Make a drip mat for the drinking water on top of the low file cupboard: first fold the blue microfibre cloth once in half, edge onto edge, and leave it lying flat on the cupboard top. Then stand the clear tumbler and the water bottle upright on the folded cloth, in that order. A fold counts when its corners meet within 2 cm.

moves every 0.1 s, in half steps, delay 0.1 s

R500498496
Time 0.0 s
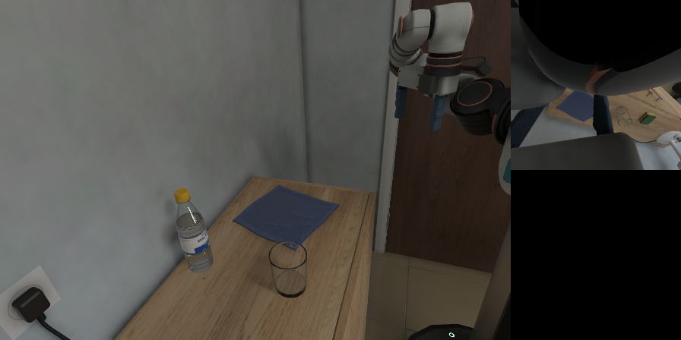C528 R592576414500600500534500406096e599549473

R495498496
R480496491495504502500
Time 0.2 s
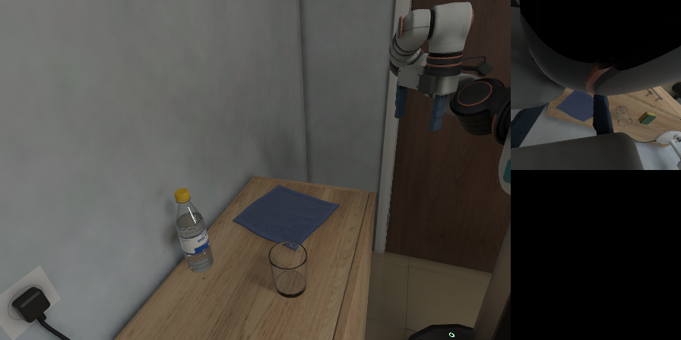C528 R591575414500600500534500406096e599549473

R453492483488510503500
R420488478482518505500
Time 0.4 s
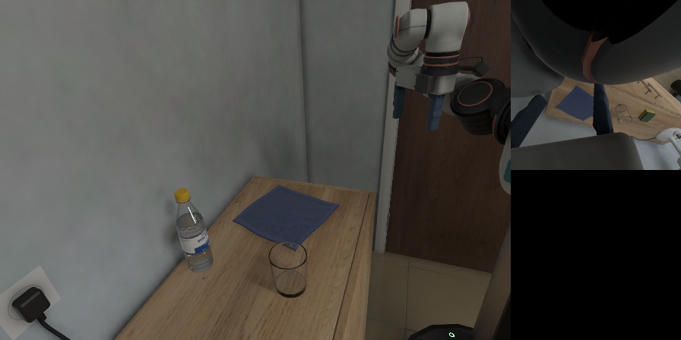C528 R587575413499600495531496405096e597550473

R388490479479526508500
R363498487476534509500
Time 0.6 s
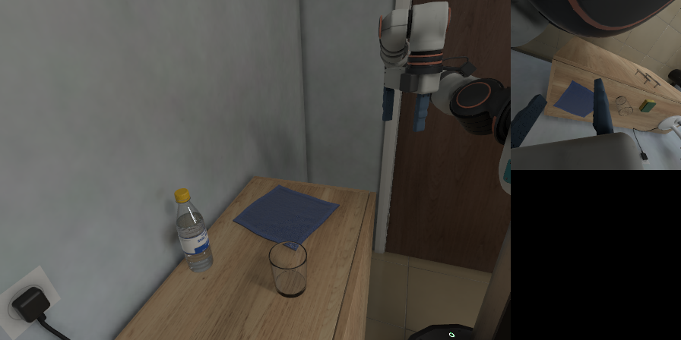C528 R575574411496599488522489403096e594551472

R340514503477544507500
R327540526483552503500e459554490
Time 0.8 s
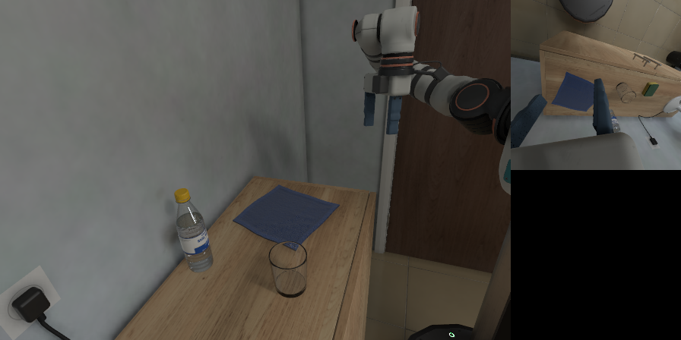C528 R558575411492597479507480402096e589556471

R329572551491558500500
R346604576500562496500e473562487
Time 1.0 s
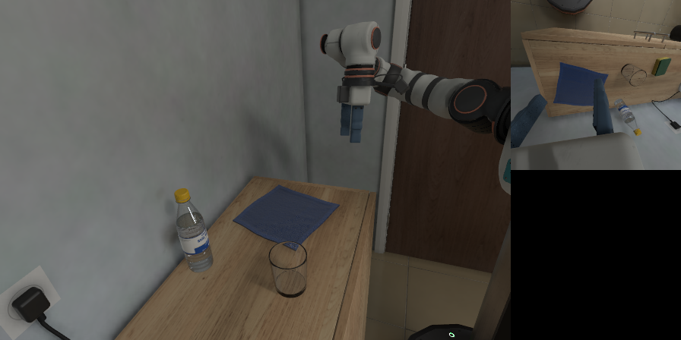C528 R543580415489597477492476403096e587559470

R376628597509560491500e482560487
R415640608517556486500e492554490
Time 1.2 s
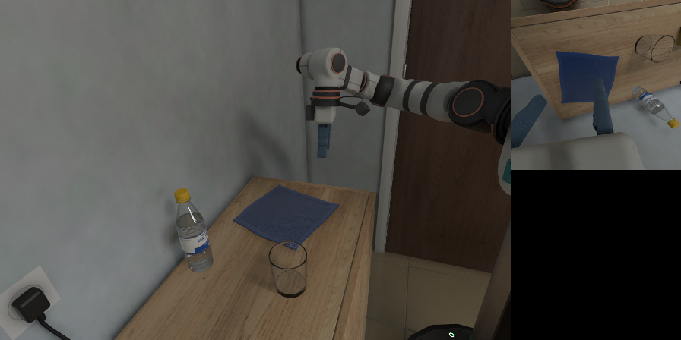C528 R527593425488597480469477408096e584567469

R452640608521548483500
R483624598521538483500
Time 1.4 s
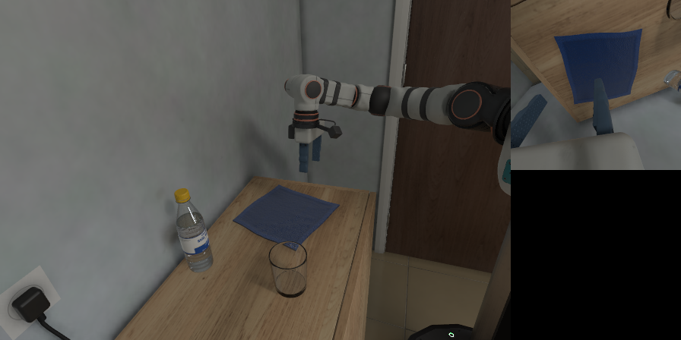C528 R519613440493599489447487416096e582576467

R501594578520526485500
R508558550515516492500
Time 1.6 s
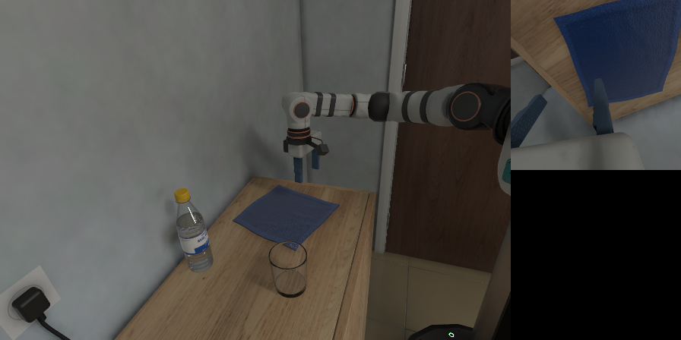C528 R518624449499600496438496421096e582579466

R506526520508508497500
hold
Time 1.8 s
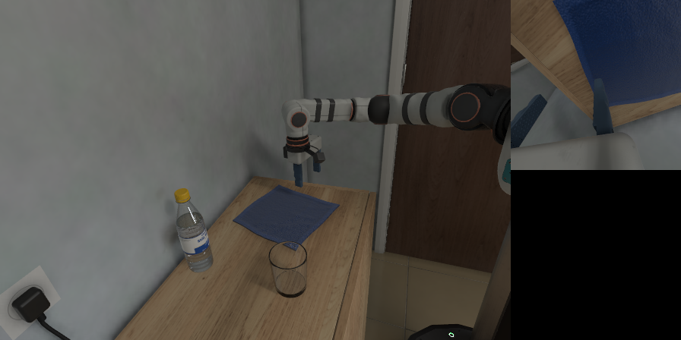C528 R519628451500600499436499423096e583579467

hold
hold
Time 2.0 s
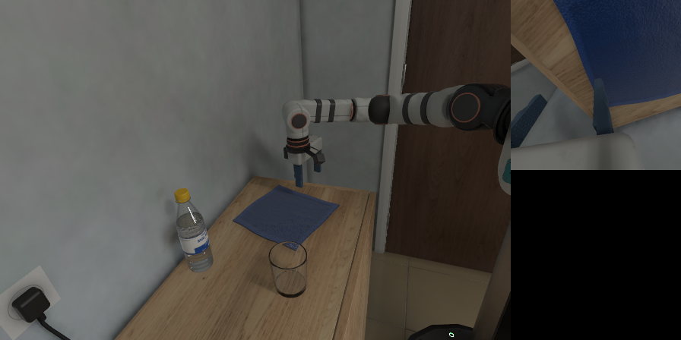C528 R519627451500600500436500424096e583580467

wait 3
R502498496
hold
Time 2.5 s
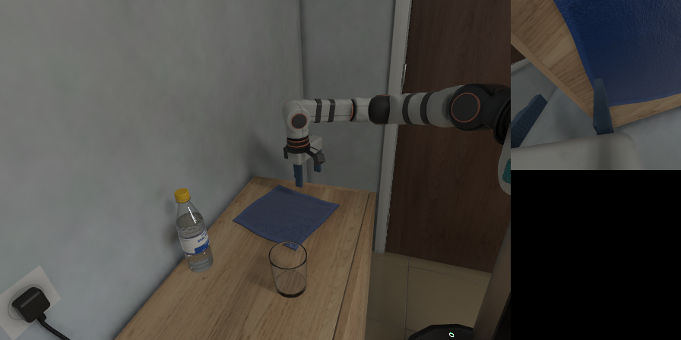C528 R519627451500600500436500424096e583580467

hold
R505506498499500497472
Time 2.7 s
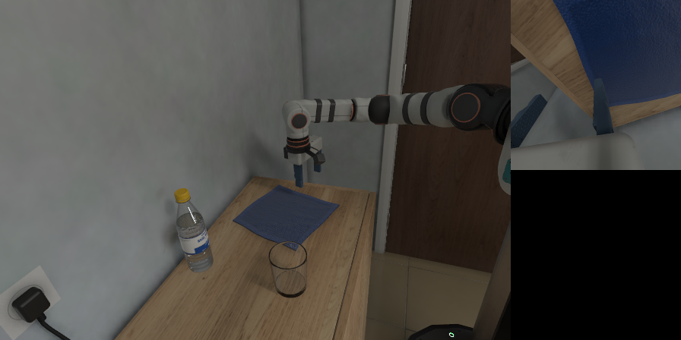C528 R519627451500600500436500424096e583580467

R510514498497500497460
R512518499495500496460
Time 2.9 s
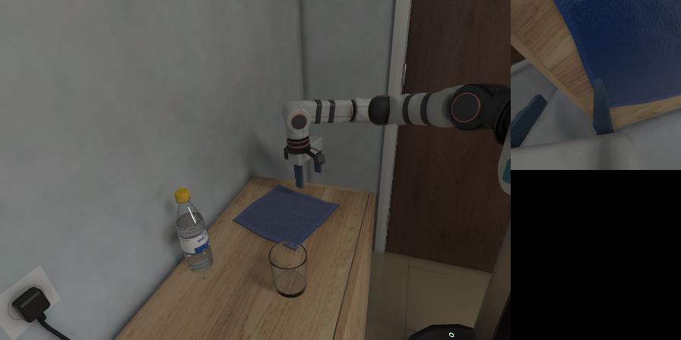C528 R520629451501600499436500424090e583580467

R512518497496500494460
R511522496496500494460
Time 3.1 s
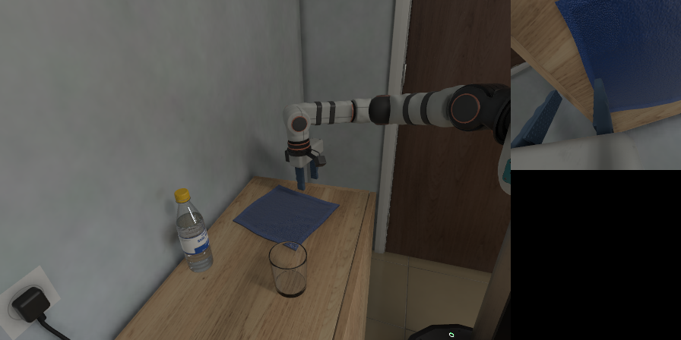C528 R521631451504600497436500424050e583581467

R510528498497500497469
R507530499
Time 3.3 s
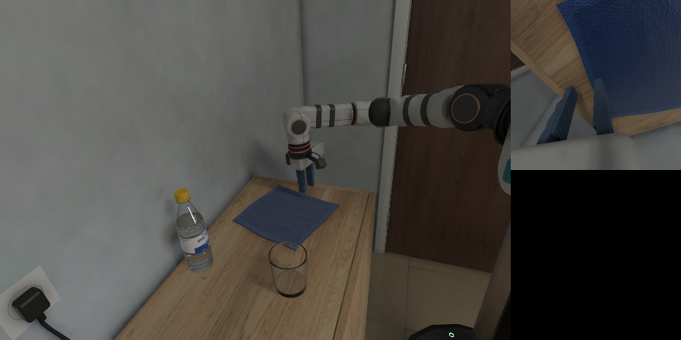C528 R522634451505600496436500424019e584582466

R503524499
R501518498
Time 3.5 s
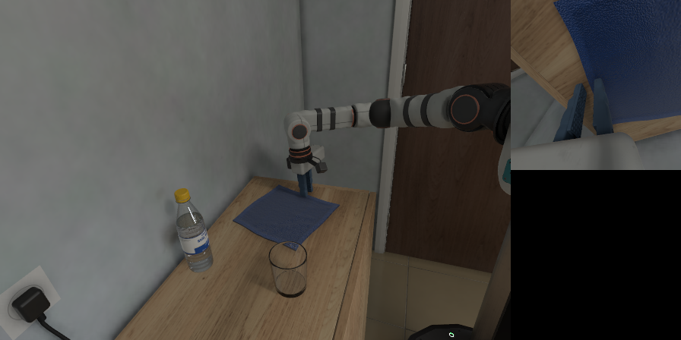C528 R522637451505600496436500424019e584582466

R501512498
R501506498
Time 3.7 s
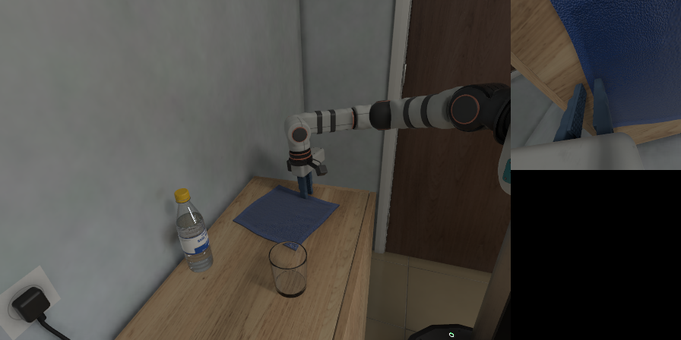C528 R522638451505600496436500424019e584584466

R501508498500500500494
hold
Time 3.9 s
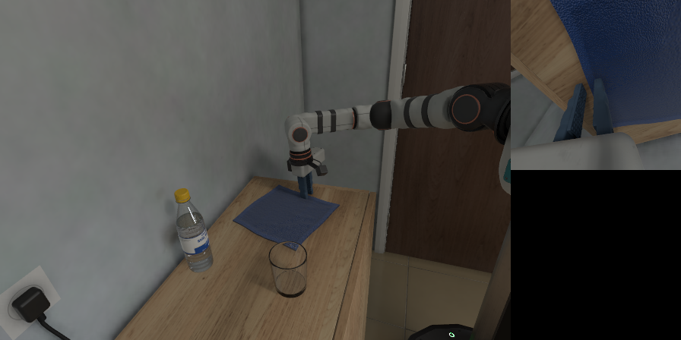C528 R522638451505600496436500424019e584584466

hold
hold
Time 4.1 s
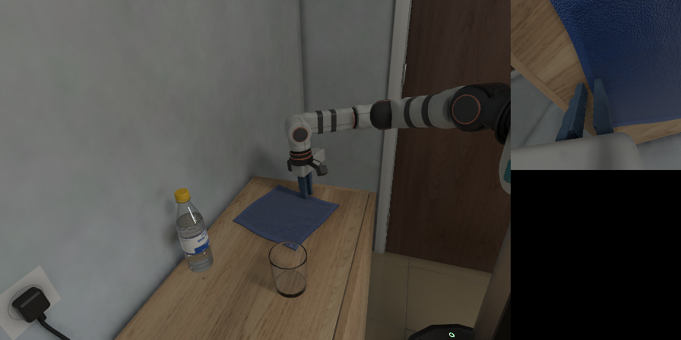C528 R522638451504600496436500424013e584584466

R501506498499500497496
hold
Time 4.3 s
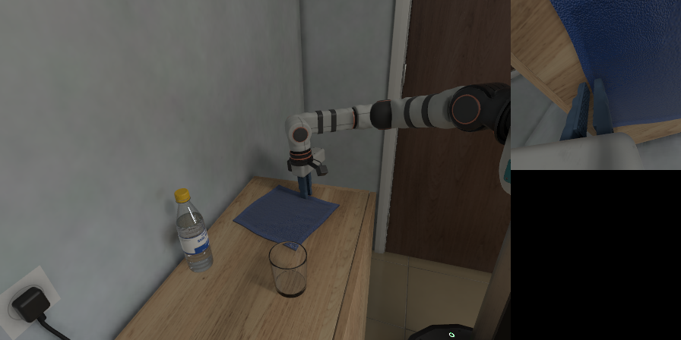C528 R522638451505600496436500424009e584584466

hold
hold
R501508498500500500491
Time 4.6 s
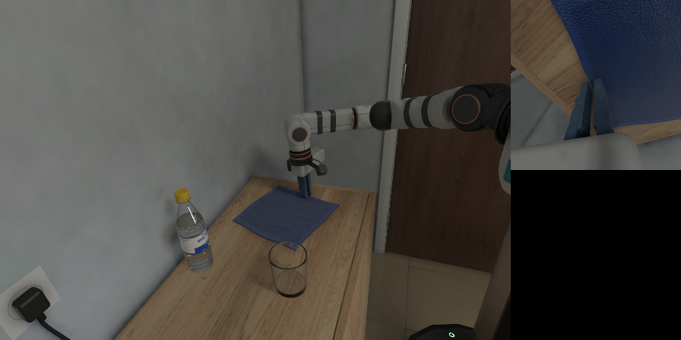C528 R522638451505600495436500423009e584584466

hold
hold
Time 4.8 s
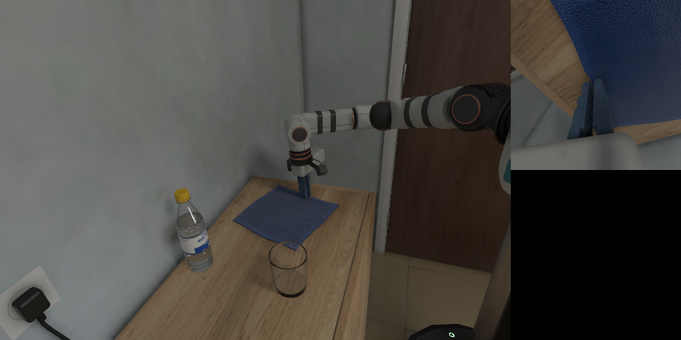C528 R522638451505600495436500423003e584584466

R499508497
R497500497
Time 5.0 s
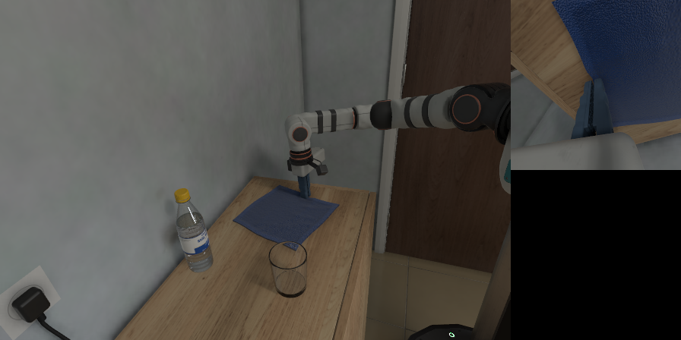C528 R522638451505600495436500423003e584584466

R496484494
R491474487
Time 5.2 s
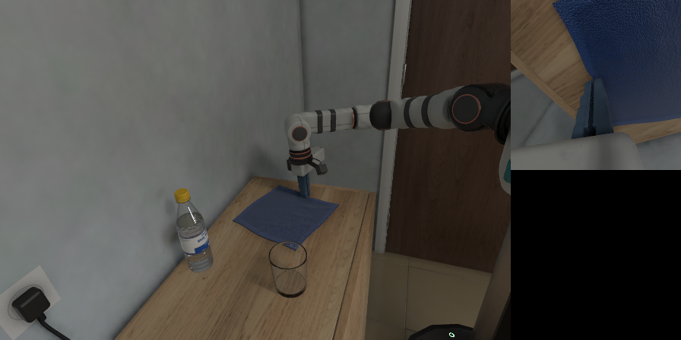C528 R522637451505600495436500423002e584584466

R481474474
R476480467
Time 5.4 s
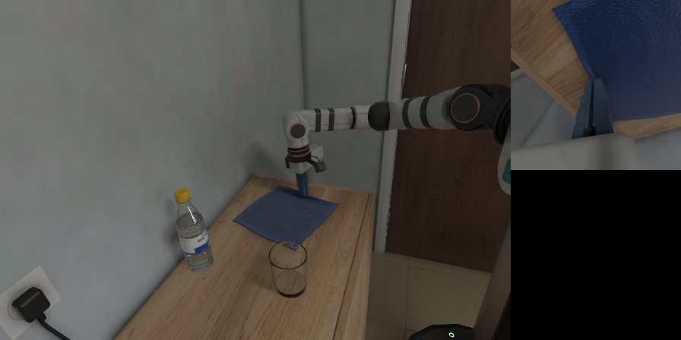C528 R520634448505600495436500423002e581586463

R476488467
R483494475
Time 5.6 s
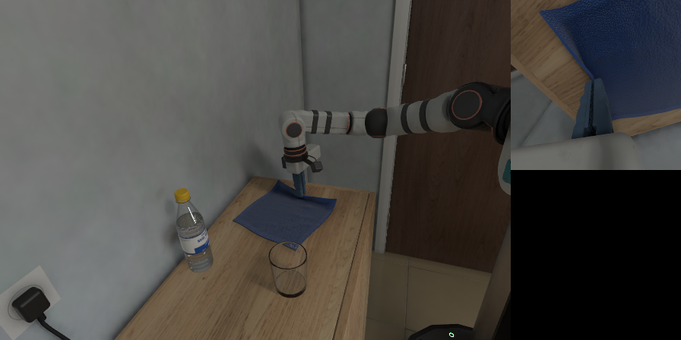C528 R517632445506600495436500423002e578589460

R492498488
hold
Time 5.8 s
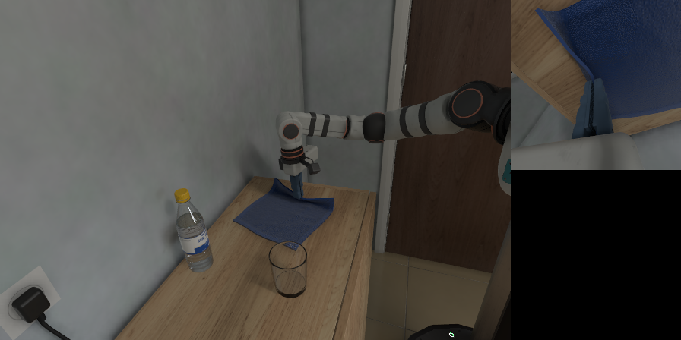C528 R516632443505600495436500423002e577590458

hold
hold
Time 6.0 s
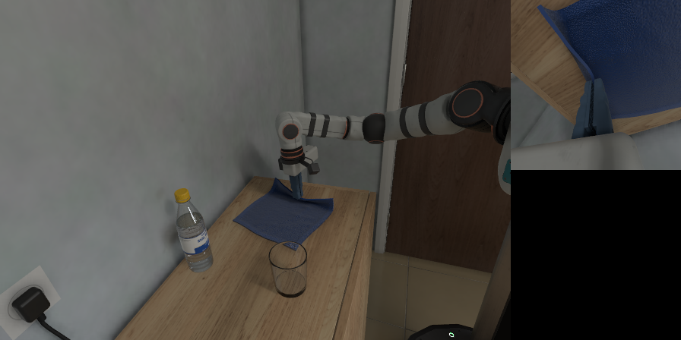C528 R516632444505600495436500424002e577590458

hold
hold
R490500484
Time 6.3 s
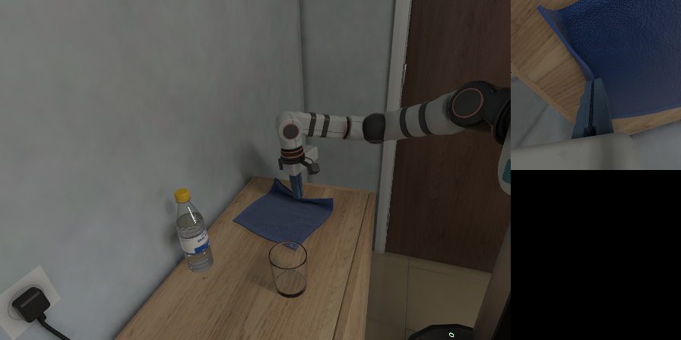C528 R516632443505600495436500424002e577590458

R475502469500498500500
R462504454
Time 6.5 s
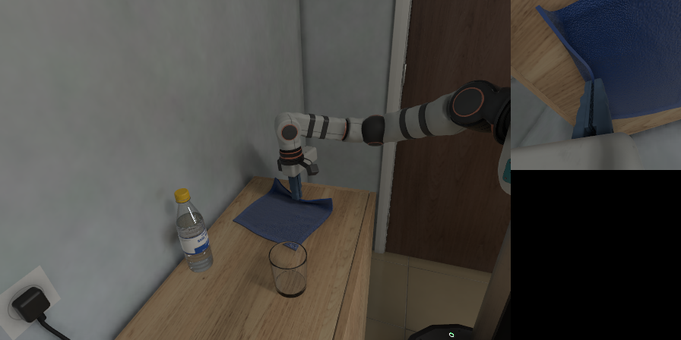C528 R513632440506600495436500423002e574593454

R455504444499498502500
R452502438497498505500
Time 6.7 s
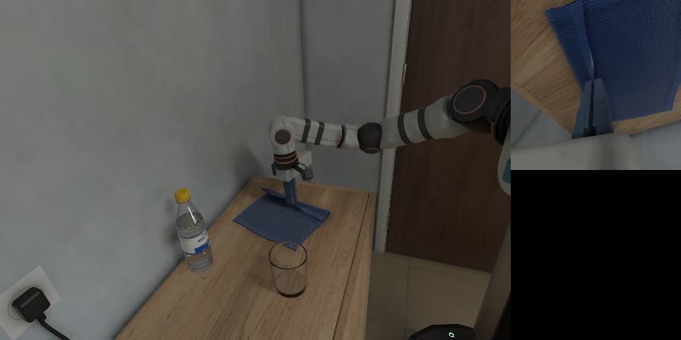C528 R509633436506600495436500423002e571594451

R452500438494500508500
R452500438491500509500
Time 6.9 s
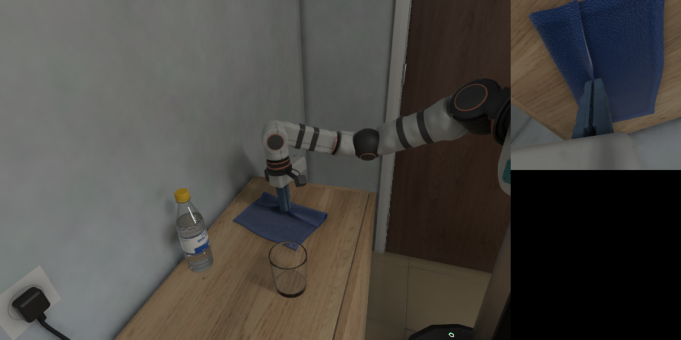C528 R503633428503600493437496423002e564595441

R451498440489500510500
R453498441489500510500
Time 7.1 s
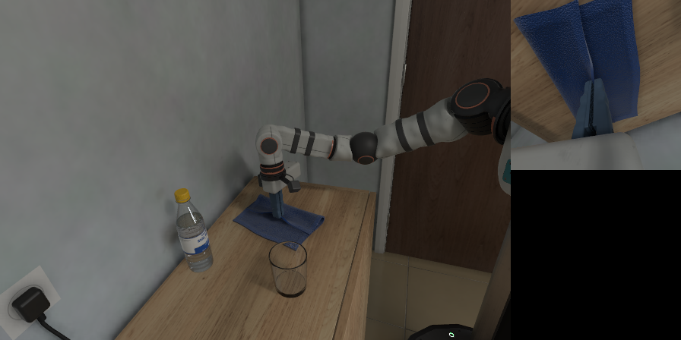C528 R498633422501599490437493422002e563595438

R455500444490500511500
R465504457492502507500
